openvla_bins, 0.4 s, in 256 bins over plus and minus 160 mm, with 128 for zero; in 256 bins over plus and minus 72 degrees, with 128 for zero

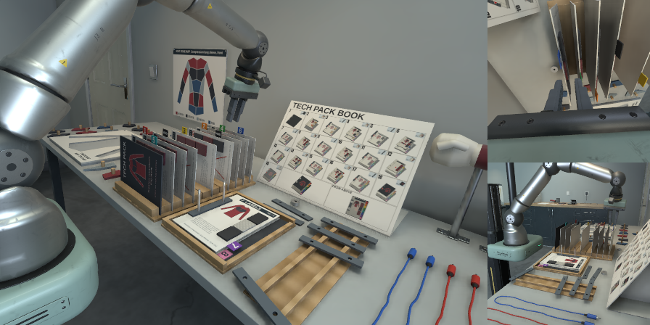R -34 -144 858, -29 85 44, -71 11 -70, 19. Camera 349, 8 -94 -33

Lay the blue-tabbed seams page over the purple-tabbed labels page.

127 127 135 129 124 127 44
